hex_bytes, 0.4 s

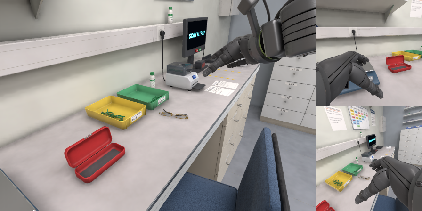R 122 111 425, -66 63 41, 43 -12 89, 81, tips 13 -10 103, 18 89 104, 3 90 105, -11 90 102, -24 88 86. L -203 300 136, 11 66 74, 80 38 -46, 81, tips 13 10 103, 18 -89 104, 3 -89 105, -11 -90 102, -24 -88 86. Camera 434, -1 45 89, 100 2 0

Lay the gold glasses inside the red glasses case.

7FC7FF8048008008000008008008008008008008008008008008008008008008007FA803805800800800000800800800800800800800800800800800800800800800
